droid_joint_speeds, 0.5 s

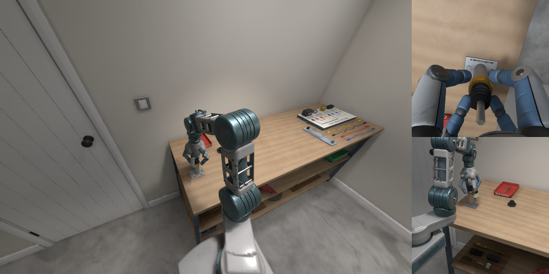R joints 23 -35 7 115 0 57 -46, 536 3 970, 0 0 -100, 54 84 0, 48, tips 0 -34 157, 34 0 158, 0 34 157, -33 0 157. Torso joints 589. Base. Camera 21 133 1573, 73 -27 -62, -35 -94 0

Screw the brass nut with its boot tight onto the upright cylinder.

[0.21, -0.28, 0.08, -0.10, -0.02, 0.02, -1.86, 0.75, 0.000, 0.010, 0.000, -0.010, 0.000, 0.000, 0.000, -0.007, 0.000, 0.010, 0.000, 0.000, 0.000, 0.000, 0.000, 0.000]
